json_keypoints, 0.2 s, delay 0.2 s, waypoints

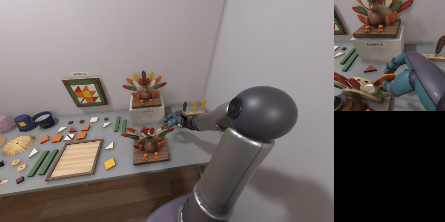R 510 -41 139, 23 66 -72, 96 -27 6, 16, tips 15 31 124, 24 61 126, 9 63 125, -10 42 58, -22 41 52. Base. Head -20 40. Camera 21 124 681, 72 -26 -64, -34 -94 0
{"arm": {"points": [482.1, -120.5, 224.6, 492.4, -36.4, 137.7, 527.1, -46.3, 139.8], "thumb": [14.6, 30.7, 123.8], "index": [23.5, 61.0, 125.7], "middle": [8.8, 62.6, 124.9], "ring": [-9.9, 41.6, 57.7], "little": [-22.0, 41.4, 52.3]}, "base": [0.0, 0.0, 0.000], "head": [-0.342, 0.697]}

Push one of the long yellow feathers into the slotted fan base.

{"arm": {"points": [478.7, -129.4, 235.0, 488.7, -45.7, 147.7, 524.1, -55.8, 149.8], "thumb": [14.6, 31.7, 124.8], "index": [23.6, 63.0, 125.6], "middle": [7.2, 62.8, 125.4], "ring": [-9.9, 41.5, 63.6], "little": [-21.0, 39.4, 58.8]}, "base": [0.0, -0.4, 0.000], "head": [-0.339, 0.699]}
